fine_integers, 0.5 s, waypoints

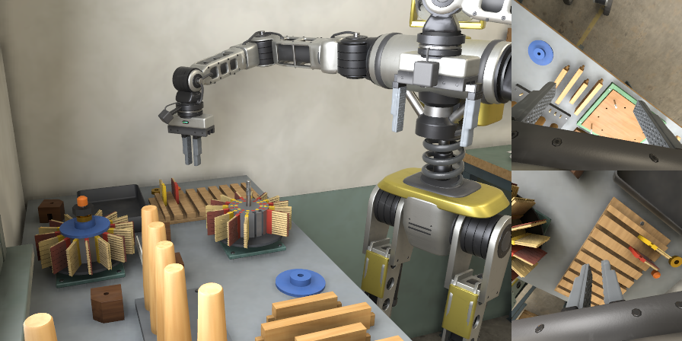R 357 -494 161, -1 1 -100, 38 -93 -1, 15. L 369 164 367, 0 0 -100, 0 100 0, 110. Base. Camera 1144 577 585, -65 -69 -32, -73 69 0
35707,-49376,16139,-30714,-6052,204,1501,36886,16441,36691,-24,31407,-16,11000,0,0,0

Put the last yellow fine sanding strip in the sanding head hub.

37039,-60958,10545,-27005,-16078,75,1501,36889,16442,36685,-25,31411,-7,11000,-2,3,2
